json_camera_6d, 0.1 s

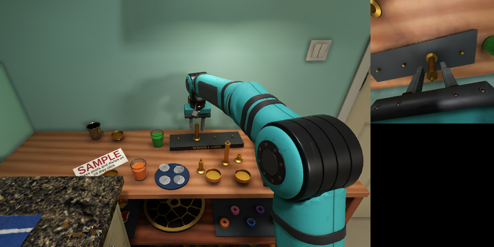R 53 21 956, 1 80 60, -100 5 -4, 38. Base. Camera 609, -2 -85 -53
{"arm": {"position": [0.053, 0.021, 0.956], "rotation": [0.064, 0.597, -0.800, -0.998, 0.047, -0.045], "gripper": 0.038}, "base": [0.000, 0.000, 0.000]}

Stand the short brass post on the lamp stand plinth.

{"arm": {"position": [0.052, -0.009, 0.935], "rotation": [0.066, 0.597, -0.800, -0.998, 0.048, -0.046], "gripper": 0.038}, "base": [0.000, 0.000, 0.000]}
